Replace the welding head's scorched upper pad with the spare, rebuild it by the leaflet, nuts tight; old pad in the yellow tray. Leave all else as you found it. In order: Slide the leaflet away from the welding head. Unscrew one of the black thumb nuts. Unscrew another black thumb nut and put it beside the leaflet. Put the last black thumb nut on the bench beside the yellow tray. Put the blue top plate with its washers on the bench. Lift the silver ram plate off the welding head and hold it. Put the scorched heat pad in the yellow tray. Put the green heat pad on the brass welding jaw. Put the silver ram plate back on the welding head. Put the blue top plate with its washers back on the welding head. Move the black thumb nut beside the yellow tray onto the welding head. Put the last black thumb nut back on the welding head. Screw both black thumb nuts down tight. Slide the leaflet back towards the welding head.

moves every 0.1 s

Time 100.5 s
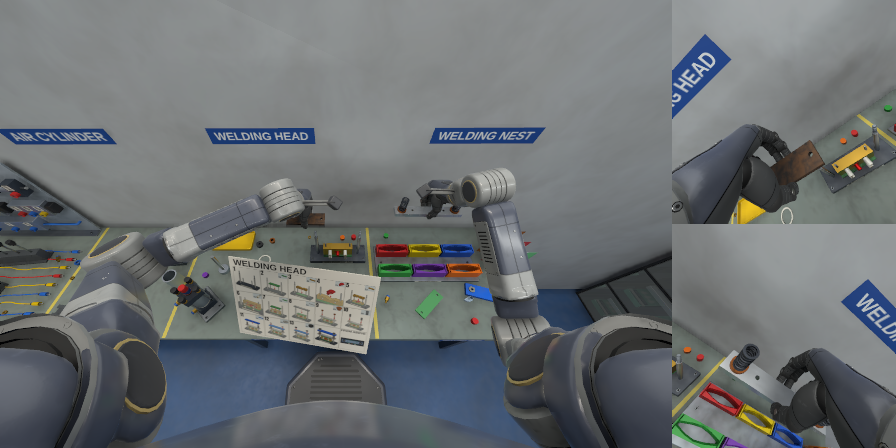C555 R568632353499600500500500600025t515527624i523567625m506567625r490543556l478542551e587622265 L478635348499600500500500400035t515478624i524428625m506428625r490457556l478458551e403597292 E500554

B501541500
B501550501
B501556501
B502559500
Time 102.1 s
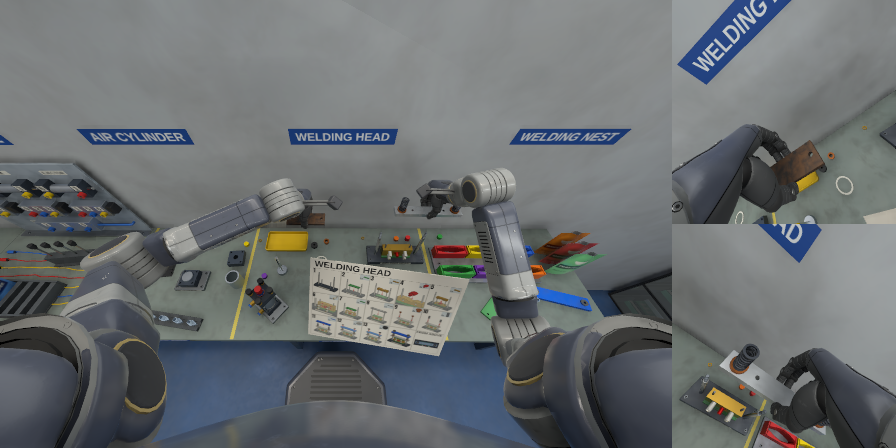C555 R568632353500600500500500600025t515527624i523567625m506567625r490543556l478542551e589622265 L478635348499600500500500400035t515478624i524428625m506428625r490457556l478458551e405597292 E500554

hold
hold
L501499498
hold
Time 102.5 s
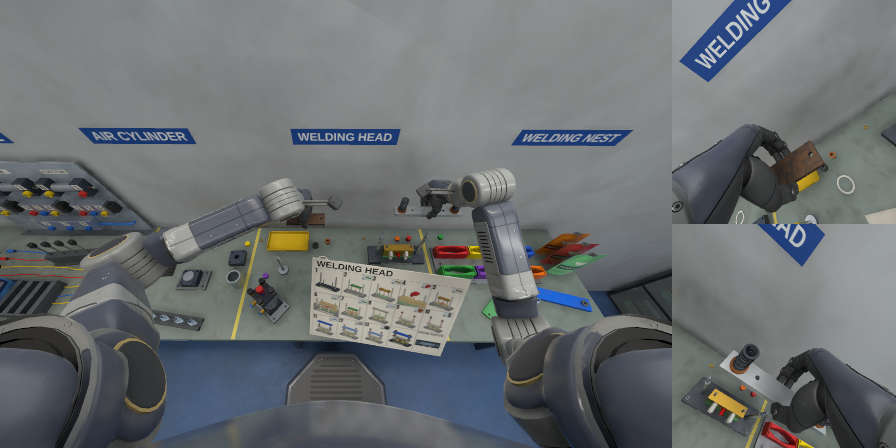C555 R568631353500600500500500600025t515527624i523567625m506567625r490543556l478542551e590622264 L478635348500600500500500400035t515478624i524428625m506428625r490457556l478458551e406597292 E500554

L500500499
L497504501
L494510503
L489519506
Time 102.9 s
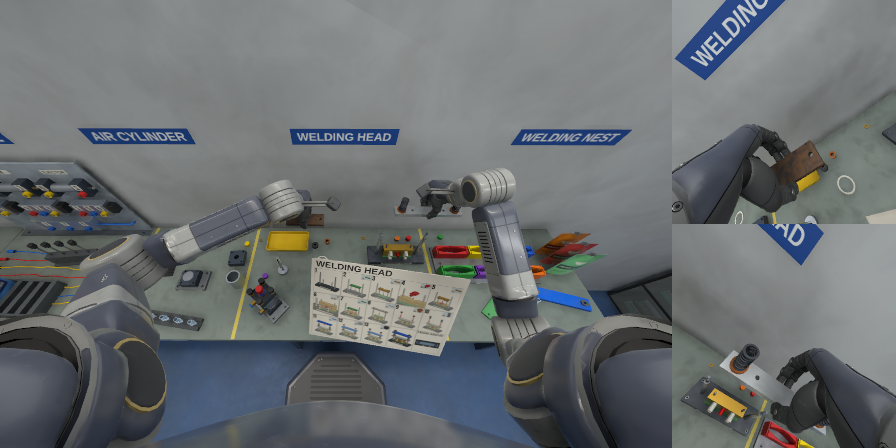C555 R568632353500600500500500600025t515527624i523567625m506567625r490543556l478542551e590622265 L477638349500600500500500400035t515478624i524428625m506428625r490457556l478458551e405598291 E500554

L486528509
L482536512e495509487
L480540514e496509488
L480542515e498510489
